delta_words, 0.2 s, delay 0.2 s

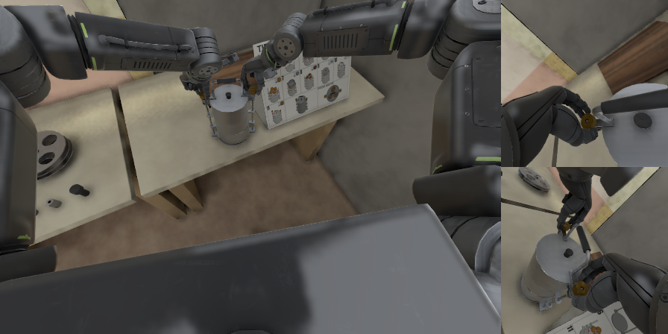R 7 409 487, 0 100 0, -80 0 59, 26, tips 12 20 105, 20 58 105, 5 59 106, -8 34 54, -18 32 48. L -149 409 466, 0 100 0, 64 0 -77, 26, tips 13 -20 104, 20 -58 105, 5 -58 105, -8 -34 51, -18 -33 47. Base. Camera 616, 0 89 46, 100 0 0

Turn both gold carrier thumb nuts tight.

R right 0 tipaway 0 close 6t500506500i500496500m500495499r500500500l500501502 L down 1 tipaway 0 close 6t499495500i500505500m500505500r500501504l500500504
